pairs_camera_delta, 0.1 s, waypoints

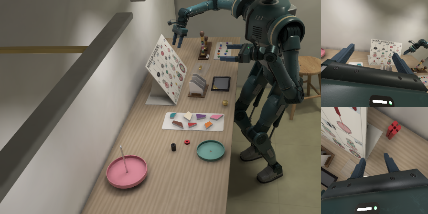R 107 -419 2263, -22 89 39, -51 -45 74, 54. L 315 -262 1619, -89 -10 44, 42 -57 70, 110. Base. Camera 1171, -12 -80 -59

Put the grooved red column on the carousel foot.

R: position x=-74 y=-20 z=+46 rotation rx=-6.1 ry=-18.6 rz=-8.4 | L: position x=+0 y=+0 z=+0 | base forward=+0 left=+0 turn_left=+0.0
